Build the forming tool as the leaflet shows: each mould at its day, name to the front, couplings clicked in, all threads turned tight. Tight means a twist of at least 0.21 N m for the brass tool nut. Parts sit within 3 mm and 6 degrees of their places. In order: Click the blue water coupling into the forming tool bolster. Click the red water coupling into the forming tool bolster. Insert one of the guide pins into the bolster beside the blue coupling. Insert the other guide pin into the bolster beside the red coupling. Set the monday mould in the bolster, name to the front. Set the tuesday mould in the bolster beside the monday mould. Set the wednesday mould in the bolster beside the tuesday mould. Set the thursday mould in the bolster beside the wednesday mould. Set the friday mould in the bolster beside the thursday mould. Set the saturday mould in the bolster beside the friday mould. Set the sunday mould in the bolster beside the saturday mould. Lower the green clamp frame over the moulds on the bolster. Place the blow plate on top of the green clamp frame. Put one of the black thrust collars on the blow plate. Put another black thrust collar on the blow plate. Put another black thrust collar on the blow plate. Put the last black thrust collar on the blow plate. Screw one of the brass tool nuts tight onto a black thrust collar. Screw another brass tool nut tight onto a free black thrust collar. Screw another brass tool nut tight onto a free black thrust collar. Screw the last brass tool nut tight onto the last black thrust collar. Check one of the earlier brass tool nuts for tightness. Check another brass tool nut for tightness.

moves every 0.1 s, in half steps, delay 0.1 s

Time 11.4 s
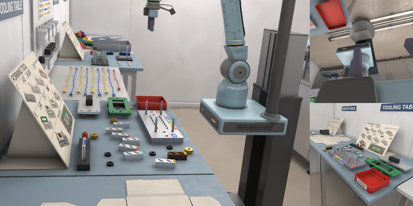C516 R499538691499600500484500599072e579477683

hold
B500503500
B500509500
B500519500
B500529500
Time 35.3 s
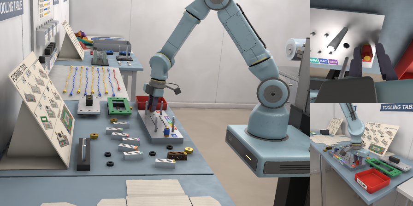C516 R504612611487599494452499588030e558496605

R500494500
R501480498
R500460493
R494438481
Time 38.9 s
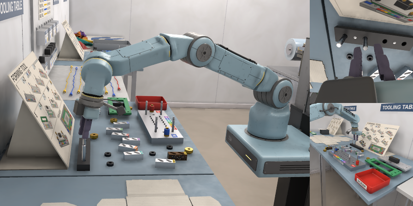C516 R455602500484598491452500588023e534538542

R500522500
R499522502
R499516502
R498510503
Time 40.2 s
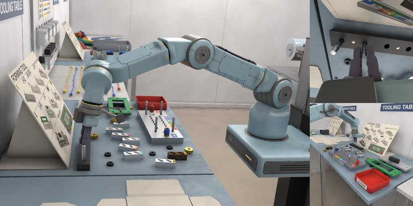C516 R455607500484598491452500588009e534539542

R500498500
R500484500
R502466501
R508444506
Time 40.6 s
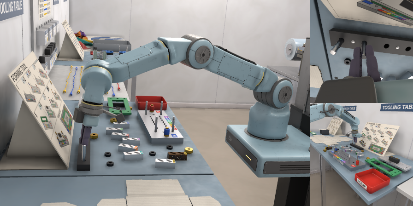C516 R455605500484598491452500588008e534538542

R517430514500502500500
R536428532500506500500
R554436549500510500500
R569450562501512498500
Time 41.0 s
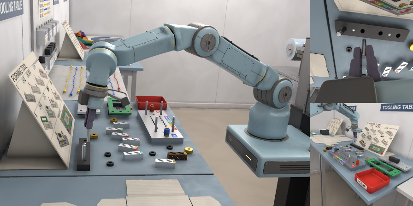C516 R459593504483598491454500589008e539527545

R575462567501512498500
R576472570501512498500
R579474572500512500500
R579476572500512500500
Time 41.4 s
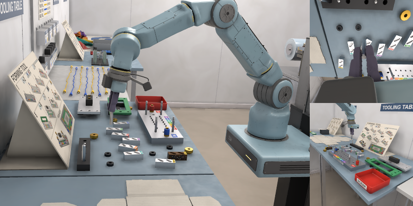C516 R477583520483598493463500593008e557501556

R580476570501514498500
R579482572501514498500
R579488572501512498500
R581500573501514498500
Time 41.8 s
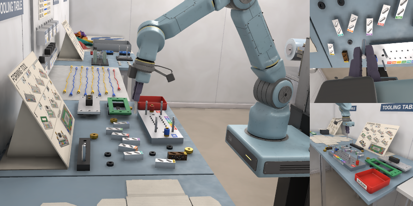C516 R494579535482598494473501596008e572488565

R579512572500514500500
R571536563500512500500
R562558555501510498500
R544574538501506498500
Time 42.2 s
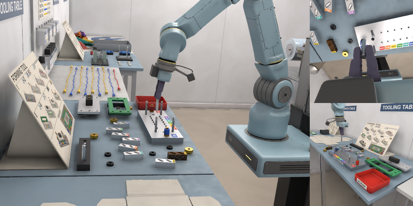C516 R509582548481598496481501598008e580483570

R526580523500504500500
R510566510
R503546502
R502522501
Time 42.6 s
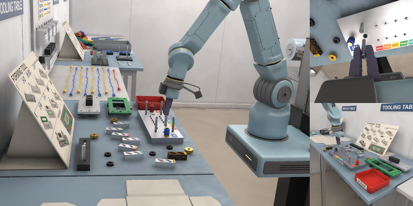C516 R516599554482598496485501599008e574486569

hold
hold
hold
R496500502
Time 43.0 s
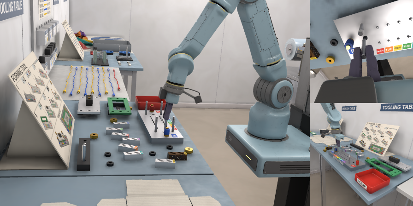C516 R516601554482598497485501599008e574487568

R492502504502500501500
R495504504
R499506502
R500508500
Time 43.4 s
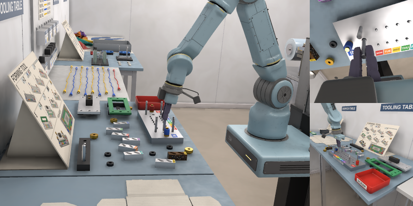C516 R515601555481598497485500599008e573487568

R500510500
R500510500
R500510500
R498514499
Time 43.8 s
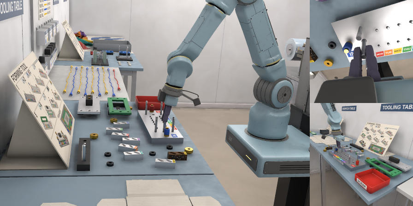C516 R515604555481598497485500599008e571488568

R498514499
R497512501499500502500
R499512502
hold
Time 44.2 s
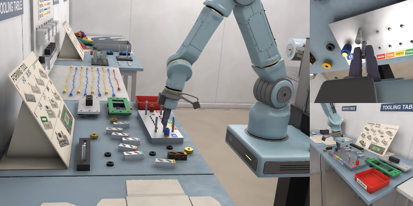C516 R515606555481598497485500599008e569489567

R498504499
hold
hold
R500500500
hold
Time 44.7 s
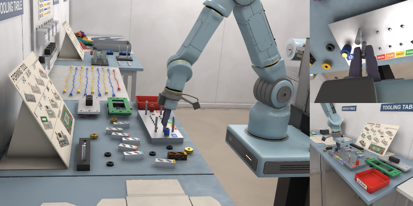C516 R515606555481598497485500599008e569489567

hold
hold
R500500500500500500514
hold
hold
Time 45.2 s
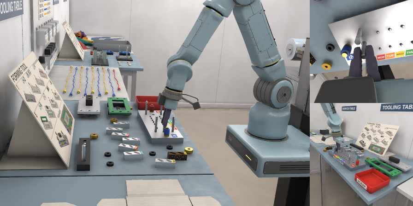C516 R515606555481598497485500599013e569489567

hold
R500496500
R499482497
R496464492
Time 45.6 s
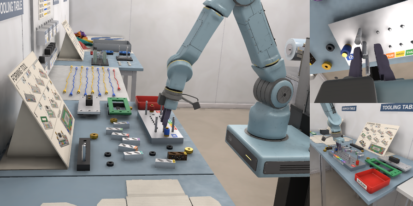C516 R515606555481598497485500599023e570488568

R487446484
R470438470501498503500
R452450447501496503500
R436468427499494504500
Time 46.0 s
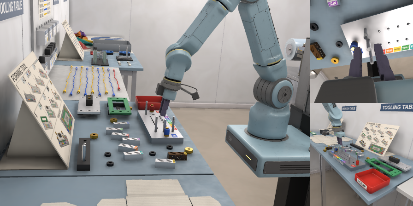C516 R510594550480598497484500599023e575487566

R428484418499494504500
R425494414499494504500
R424502416499494504500
R426504417498492506500
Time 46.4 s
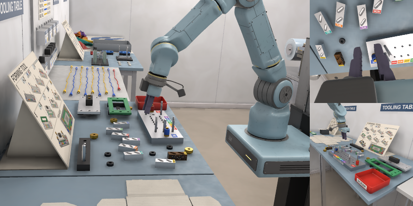C516 R495591532477597496480500598023e566494557

R427506416497492505500
R427506416497494505500
R426506417498494506500
R426504417498494506500
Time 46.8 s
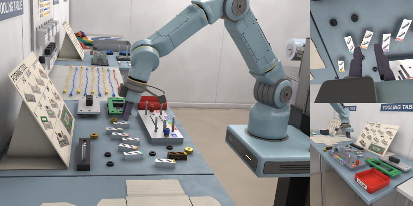C516 R481592516475597493475500597023e558503550

R424506416498494506500
R428508418498494506500
R435510426498494503500
R443514439498496503500
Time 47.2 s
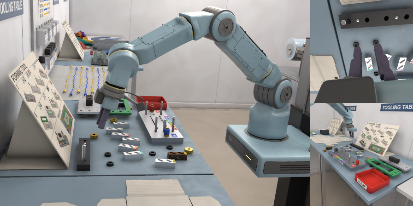C516 R463593496471595491470500595023e545524538

R461522458
R480522476498498503500
hold
R497502501
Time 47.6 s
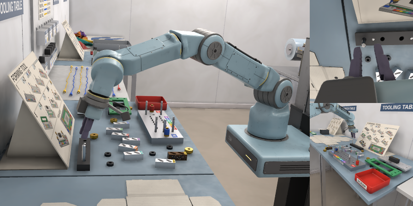C516 R456597488470595490468500595023e540534535

hold
hold
R501506498
R505514496
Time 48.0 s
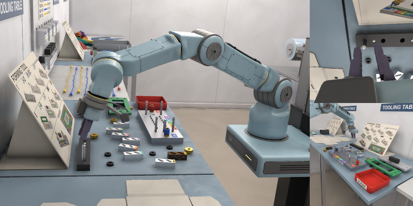C516 R456597488470595489468501595023e540535535

R505520496
R502520497
R501522498
R501524498
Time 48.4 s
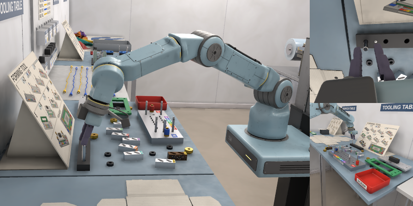C516 R457602487470595489468501595023e540536534

R500524500
R500520500
R499516502
R499510504
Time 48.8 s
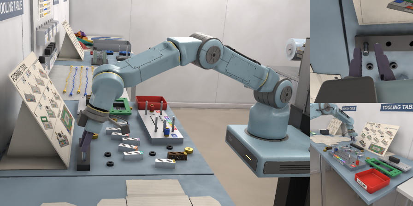C516 R457606487470595489468501595023e540537534

hold
hold
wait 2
R500500500500500500478
hold
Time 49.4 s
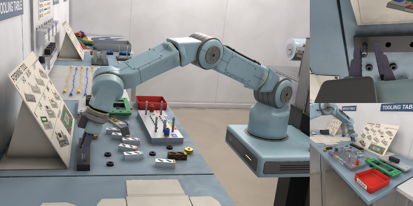C516 R457607488470595489468501595023e539537534

hold
hold
hold
hold
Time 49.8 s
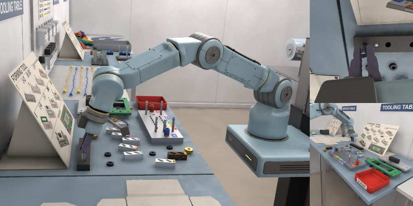C516 R457607488470595489468501595009e539537534

R500490500
R500474500
R501456503
R504440508500502500500
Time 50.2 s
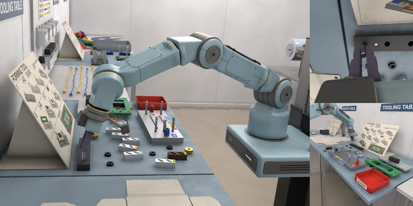C516 R457603488470595489468501595009e540535534

R512440528500506500500
R525454559500510500500
R535476587501514498500
R541492599501516498500
